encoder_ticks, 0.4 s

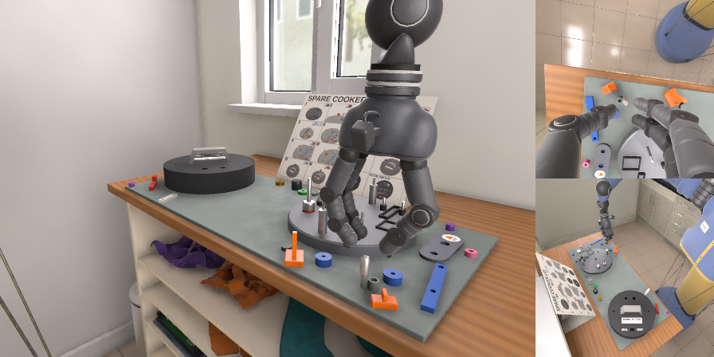R joints 114 60 -122 115 -74 9 30, 662 -407 88, -2 5 -100, -38 92 5, 24, tips 0 -24 176, 15 22 177, -15 23 178. Torso joints 716. Base. Camera 362 -701 278, 43 86 -27, 89 -45 -1
3349,2728,661,3352,1206,2145,2390,24,0,-24,176,15,22,177,-15,23,178,716,0,0,2048

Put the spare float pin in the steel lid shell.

3335,2722,647,3349,1228,2130,2392,19,0,-21,176,15,21,177,-15,21,177,716,0,0,2048
